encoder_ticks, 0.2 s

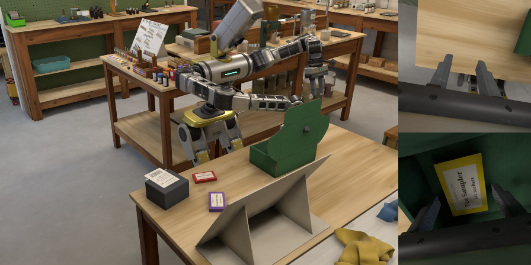R joints 89 3 -95 62 91 -85 60, 514 15 48, 0 0 -100, -1 -100 0, 87. L joints 132 68 -112 118 100 -88 48, 405 290 215, 26 0 -97, 0 -100 0, 40. Torso joints 373. Base. Camera 1436 -1091 842, -74 50 -46, 57 82 -1
3063,2086,966,2757,3089,1079,2726,87,3551,2825,776,3393,3191,1042,2593,40,373,0,0,2048

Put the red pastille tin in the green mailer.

3115,2087,997,2758,3120,1025,2724,87,3551,2826,776,3393,3191,1042,2593,40,373,0,0,2048
